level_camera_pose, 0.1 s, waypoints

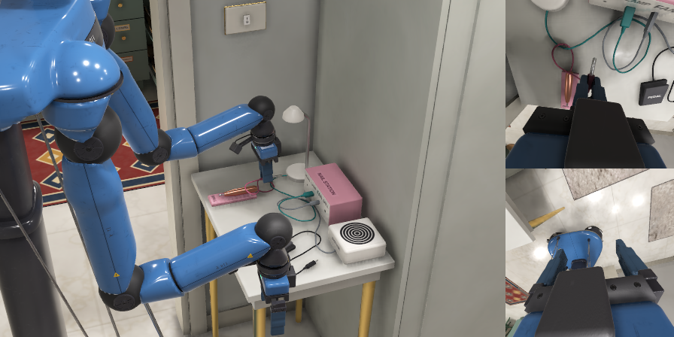R 39 1162 1148, 0 100 0, 18 0 -98, 94. L 36 1222 1743, 7 100 3, 31 1 -95, 11. Base. Camera 2037, 0 57 82, 100 0 0
R510791537500600500518500402094 L509805686507600503531501405011 B500500500

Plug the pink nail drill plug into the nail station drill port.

L525806665509600503530500404000
